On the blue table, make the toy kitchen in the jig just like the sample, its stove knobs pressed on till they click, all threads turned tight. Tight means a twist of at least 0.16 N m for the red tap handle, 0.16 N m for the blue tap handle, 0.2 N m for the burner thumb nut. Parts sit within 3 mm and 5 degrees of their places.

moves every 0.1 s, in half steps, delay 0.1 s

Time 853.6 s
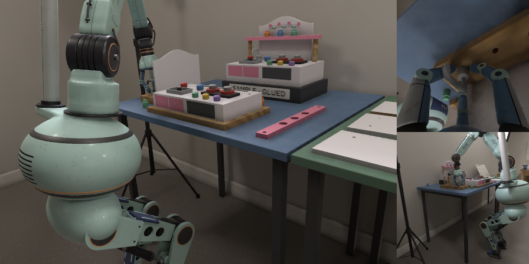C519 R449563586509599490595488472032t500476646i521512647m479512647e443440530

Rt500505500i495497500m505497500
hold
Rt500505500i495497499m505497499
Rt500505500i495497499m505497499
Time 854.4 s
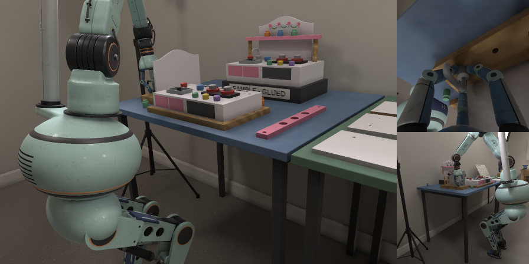C519 R449563586509599490595488473020t500482647i515509647m484509648e443440530

R500496500t500517491i479488486m522488486
R500476500m521488487
R499450501500496500500
R490418512501480501500t500515492i480490488m520488487
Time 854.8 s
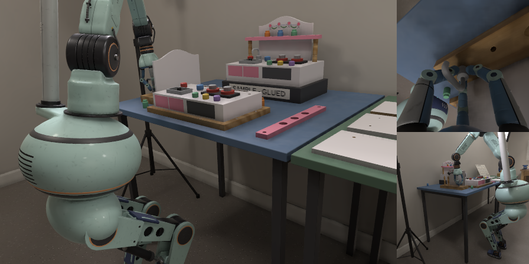C519 R449559586510599490596488473016t500484646i514507646m486509646e442439529

R479396522500462503500
R475384529500450503500
R473380530500444503500
R479380519500438503500
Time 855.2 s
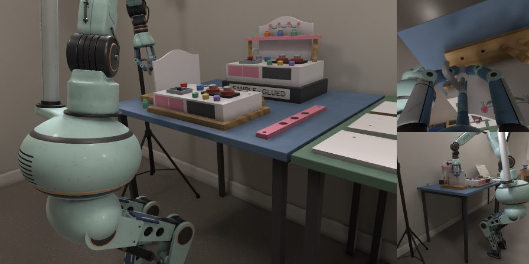C519 R444536592510599494599490502016t500484646i514507646m485509646e440433520

R492382500500432503500
R521418454501438501500
R548456413501444501500
R563488391500452500500
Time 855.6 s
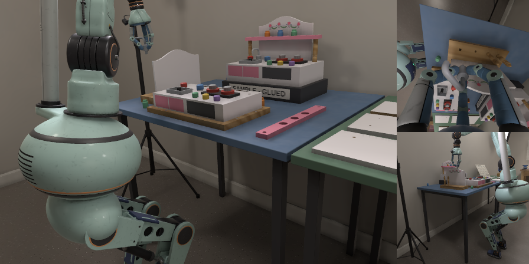C519 R446516587510599500587491548016t500484646i514507646m485509646e440427507

R567506390499460499500
R570516390499464499500
R572524391499464499500
R577536403500464497500
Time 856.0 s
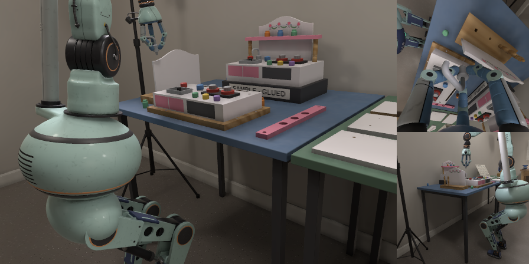C519 R460517563509599504569490572016t500484646i514507646m486509646e439422483

R583550416499464496500
R588568433499462496500
R587578450499464496500
R581576461499470496500
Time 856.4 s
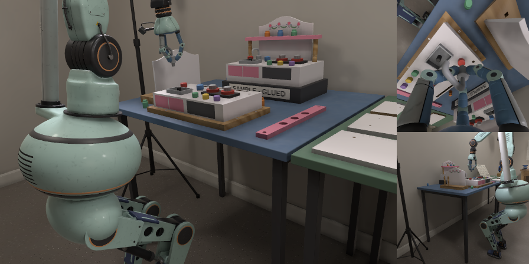C519 R478529546509599508545489589016t500484646i514507646m485509646e433421477

R567566469500476494500i480491488m520487487
R548554478500482494500
R529542487500488497500
R516528494
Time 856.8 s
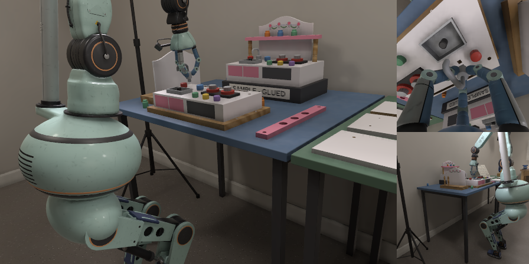C519 R491542540510599510529488595016t500484646i514507646m485508646e438422486

R506518497499500499500
R500512500
R500508500
R500506500i479492488
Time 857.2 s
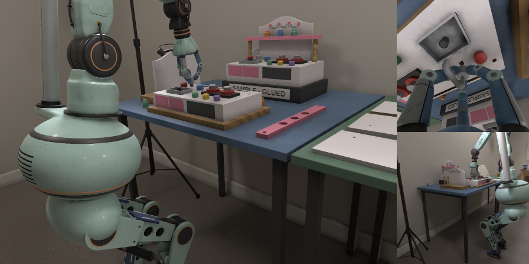C519 R492546540510599509528488595016t500484646i514507646m485508646e441423489

hold
R500502500
hold
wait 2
R501500501499498501500
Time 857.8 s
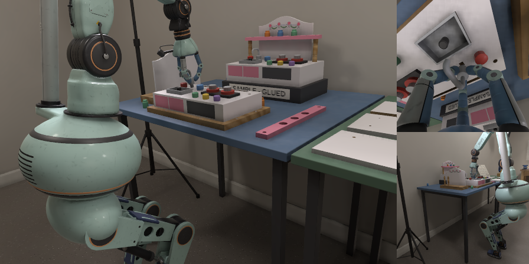C519 R492546540510599509528488595016t500484646i514507646m485508646e442423490

R501500501496498504500
R503498500494498505500
R503498500494496505500
R501500501494496505500
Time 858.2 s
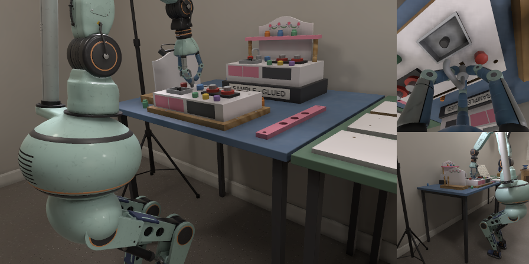C519 R492546540507600506527492596016t500484646i514507646m485508646e443423491

R501500501494498505500
R501500501495498507500i479493488
R501500501497498506500
R501500501499498501500
